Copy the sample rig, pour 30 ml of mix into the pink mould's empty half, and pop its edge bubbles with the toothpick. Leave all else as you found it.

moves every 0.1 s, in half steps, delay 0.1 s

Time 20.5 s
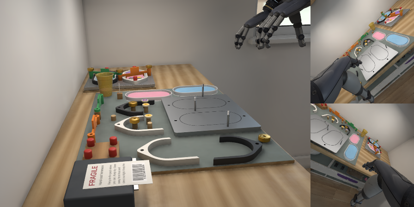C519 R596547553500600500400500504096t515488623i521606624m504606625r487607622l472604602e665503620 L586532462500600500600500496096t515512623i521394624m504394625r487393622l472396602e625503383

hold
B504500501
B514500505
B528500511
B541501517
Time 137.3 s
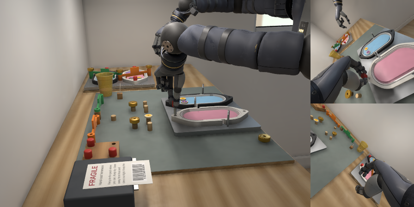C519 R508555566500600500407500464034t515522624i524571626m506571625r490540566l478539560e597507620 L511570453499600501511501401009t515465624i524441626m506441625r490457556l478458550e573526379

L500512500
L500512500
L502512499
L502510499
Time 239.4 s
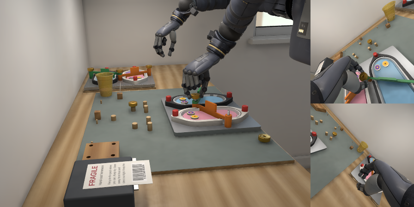C519 R508555565499600500407499464018t515531624i523564625m506563625r490541566l479539560e597502620 L528572473500600500597500524012t515472624i515435625m506455563r490457556l478458551e559484408

L501502502
hold
L500502500502500499500
hold
hold
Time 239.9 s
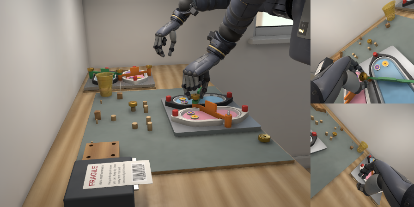C519 R508555565499600500407499464018t515531624i523564625m506563625r490541566l479539560e597502620 L528572473500600500597500524012t514472624i515435625m506455563r490457556l478458551e559485408

L501500502t501488498i502512497e498516494
Le495554476
Le496580464
L500502500t502489497i502513496e498590470
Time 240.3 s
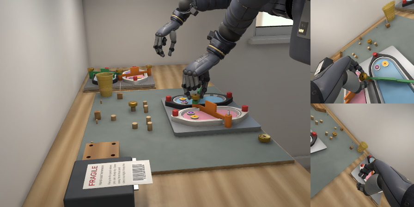C519 R508555565499600500407499464018t515531624i523564625m506563625r490541566l479539560e597502620 L528572473500600500597500524012t514471624i515434625m506455563r490457556l478458551e558490405

Le502592475
Le506590479
Re499500498 Le510592484
Le513594491
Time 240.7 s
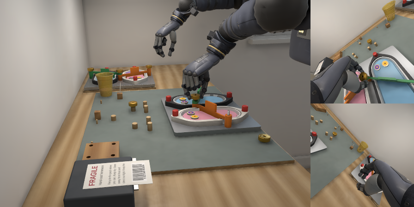C519 R508555565499600500407499464018t515531624i523564625m506563625r490541566l479539560e597503620 L528572473500600501597499524012t514472624i515435625m506455563r490457556l478458551e559508399

Le517594496
Le520590504
Le522588510
Le524586516
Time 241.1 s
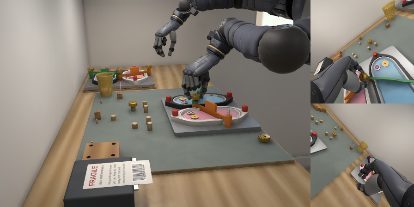C519 R508555565499600500407499464018t515531624i523564625m506563625r490541566l479539560e597502620 L528572473500600501597499524012t514472624i515435625m506455563r490457556l478458551e562527398

Le527584522
Le528574523
L500500500
L502498499498502501500e507514505
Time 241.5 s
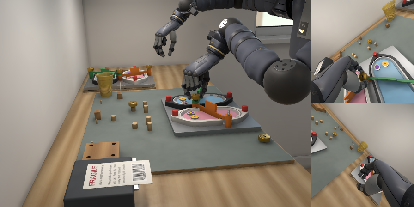C519 R508554565499600500407499464018t515531624i523564625m506563625r490541566l479539560e597502620 L528572473501600501597499524012t514472624i515435625m506455563r490457556l478458551e568545402

L502498499498522501500
L500498500500548500500
L500498500500578500500
L500500500500600500500
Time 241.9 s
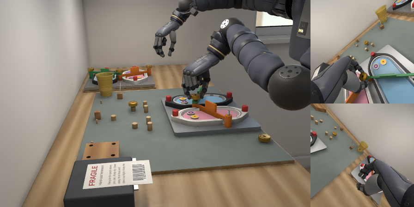C519 R508555566500600500407500464018t515531624i523564625m506563625r490541566l479539560e597502620 L528572473500600500600500507012t515472624i515435625m506455563r490457556l478458551e570545398

L500500500500606500500
L500500500503606500500e520460440
L501498502503602500500e503436452
L501498502503594500500e488420471
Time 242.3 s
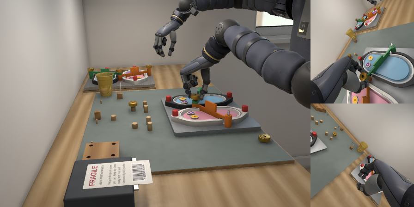C519 R508555565499600500407499464018t515531624i523564625m506563625r490541566l479539560e597502620 L528572473500600499577499437012t516472624i515435625m506455563r490457556l478458551e575539383

L500500500502590499500
L500498500502588499500
L500498500502590499500
L500500500500598500500
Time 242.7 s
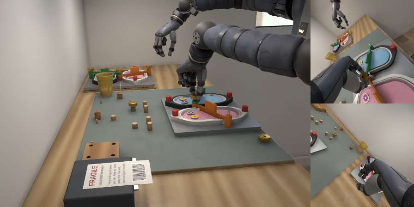C519 R508555565499600500407499464018t515531624i523564625m506563625r490541566l479539560e597502620 L528572472500600499520499402012t516472624i515435625m506455563r490457556l478458551e572528381

L500500500500606500500e457496569
L501498502502592499500
L501498502502568499500t498488497i502512497
L501498502500540500500
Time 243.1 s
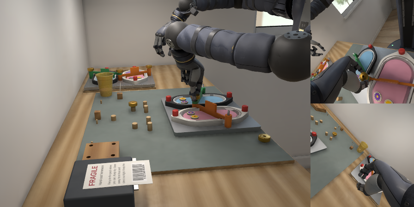C519 R508555565499600500407499464018t515531624i523564625m506563625r490541566l479539560e597502620 L528572472500600500452500412012t517472624i515436625m506455563r490457556l478458551e564528394

hold
hold
L500498500498496501500t498490497i501509497
L500500500498490501500t500496499i501503499
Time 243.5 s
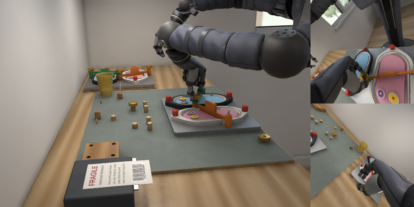C519 R508555565499600500407500464018t515531624i523564625m506563625r490541566l479539560e597502620 L528572472500600500437501422012t516473624i515436625m506455563r490457556l478458551e562528398

L500500500500476500500t500501500i500499500
L500500500500456500500t501502500i500498500e518502463
L500500500500426500500t501503500i500497500
L502500499500404500500i500497500
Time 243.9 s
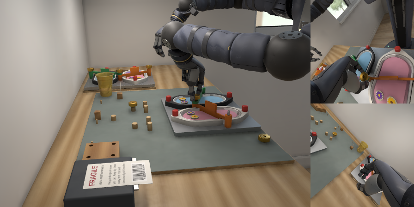C519 R508555565499600500407499464018t515531624i523564625m506563625r490541566l479539560e597502620 L528572473500600500453500412015t516475624i516434625m506455563r490457556l478458551e564528394

L502500499500400500500e539490435
L502500499500406500500t499500500m500501503r500501502l500501501
L501500502500410500500i500499500m500501506r500503503l501502505e525508471
L501500502500410500500m500500506r500502506l500501504e523548493
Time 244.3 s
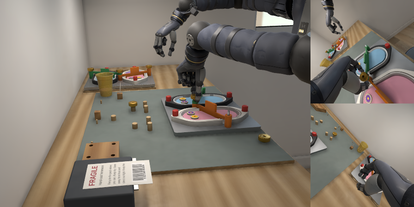C519 R508554565499600500407499464018t515531624i523564625m506563625r490541566l479539560e597502620 L528572472500600499521499402018t517477624i516431625m506456563r490458556l478458551e571527381

L500500500500406500500m500500506r500501504l500500504e519574516
L499500498500398500500m500500505l500501504
L497500500500394500500t499496500i499503500m500500505r500500505l501502505
L498500501498390501500t499495500i499504500m500500503
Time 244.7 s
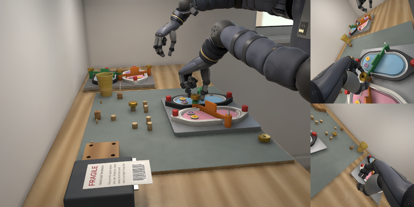C519 R508554565499600500407499464018t515531624i523564625m506563625r490541566l479539560e597502620 L528572472501600500579499439019t516477624i516430625m506456571r490460562l478460556e575538383

L500500500498392501500i500504500
L500500500498410501500t500501500i500505500
L500500500497438500500t501497499i501503499
L502502499496486498500t501492498i501506498m500500498r500500498l500499498
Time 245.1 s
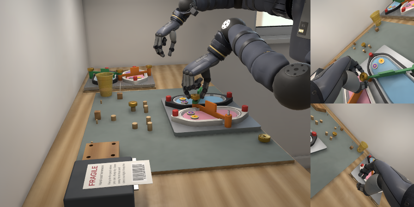C519 R508555566499600500407499464018t515531624i523564625m506563625r490541566l479539560e597502620 L528572473499600501600500509014t514474625i515434626m506457574r490460566l479461560e570545397

L502502499499534498500t502487497i502511497m500500497r500500497l501500497
L502502499499576498500i501512497m500500497r500500497l501500497
L502502499499600498500t500488497m500500497r500500497l501500497e529468420
L502502499500608500500m500500497r500500497
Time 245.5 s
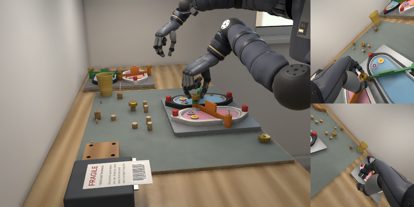C519 R508555565499600500407499464018t515531624i523564625m506563625r490541566l479539560e597502620 L528572473500600500600500491011t516472624i515435625m506456571r490460563l479461557e571544394

L500502500502608499500m500500497r500500497l500500498
L499500498502602499500m500500497r500500497l500500498e509458461
L499500498502596499500
L499502498502594499500m500500497r500499497l500499498
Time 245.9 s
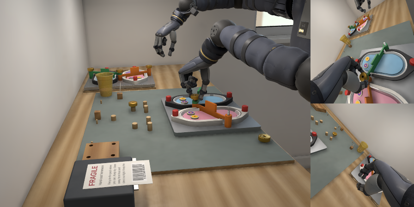C519 R508555565499600500407499464018t515531624i523564625m506563625r490541566l479539560e597502620 L528572473500600499558499418011t516472624i515435625m507456567r490460559l479461554e574534381

L499502498502594499500
L499500498502596499500t499488497i502511497m500500497l500499498
L498502501502604499500
L498502501502604499500t498489497m500499498r499499499l500499499
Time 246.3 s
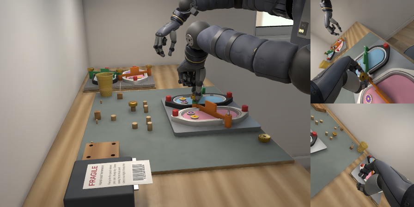C519 R508554565499600500407499464018t515531624i523564625m506563625r490541566l479539560e597502620 L528572472500600499501499400011t516472624i515435625m507456565r490459557l479460552e571532385

L498500501502588499500
L500500503500564500500
L500500503500534500500r500498499l500499499
hold
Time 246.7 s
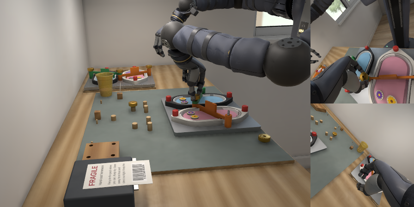C519 R508555565499600500407499464018t515531624i523564625m506563625r490541566l479539560e597502620 L528572472500600500442500419012t516472624i516435625m507455563r490458556l478459551e564532397

hold
L500500500500500500500
hold
hold
